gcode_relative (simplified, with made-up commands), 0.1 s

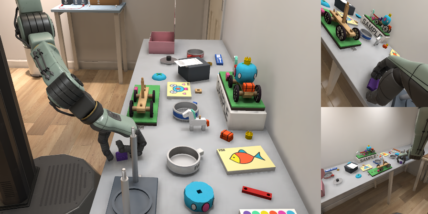R 390 -502 19, 0 0 -100, 99 11 0, 47, tips 20 23 149, 31 89 150, 8 89 150, -13 48 80. Base. Camera 382 -1191 558, 15 86 -49, 98 -17 0

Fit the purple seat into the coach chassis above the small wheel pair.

G91 G1 X0.0 Y0.0 Z0.0 A0.0 B0.0 C0.0 S46.3
M100 (index) -1.0 -0.1 0.0
